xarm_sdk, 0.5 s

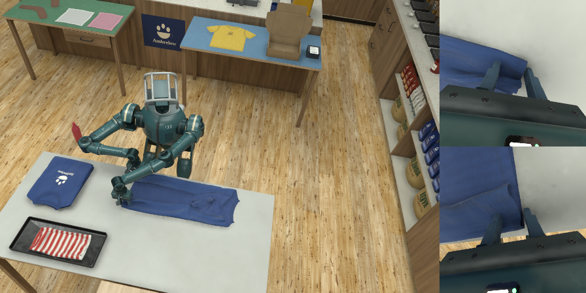R 320 -87 815, 0 9 -100, -1 -100 -9, 41. L 537 -97 815, 0 8 -100, 1 -100 -8, 46. Base. Camera 1533 531 2618, -66 -6 -75, -18 98 7
right.set_servo_cartesian([320.0, -87.1, 814.6, -175.1, 0.0, -0.4])
right.set_gripper_position(320)
left.set_servo_cartesian([537.3, -97.1, 814.5, -175.6, -0.2, 0.3])
left.set_gripper_position(353)
base.move(0.0, 0.0, 0.0)

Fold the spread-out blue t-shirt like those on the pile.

right.set_servo_cartesian([320.0, -82.8, 811.6, -173.3, 0.5, -0.4])
right.set_gripper_position(257)
left.set_servo_cartesian([537.6, -93.4, 811.5, -173.8, -0.4, 0.3])
left.set_gripper_position(271)
